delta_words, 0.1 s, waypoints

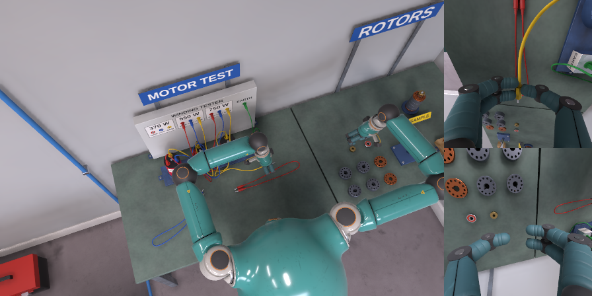R 493 1356 663, -22 98 3, -94 -20 -29, 23, tips 0 -20 129, 12 19 131, -12 19 130. L 122 1408 576, 21 98 -2, -30 8 95, 4, tips 0 12 130, 12 -7 130, -12 -10 131. Base. Camera 1548, -5 90 43, 100 5 0

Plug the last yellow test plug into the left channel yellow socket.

R left 1 ccw 1 open 1t500499500i500500500m500500500 L left 69 up 48 away 1 ccw 20 tipright 1 close 4t500479482i500516489m500521486 B499500500
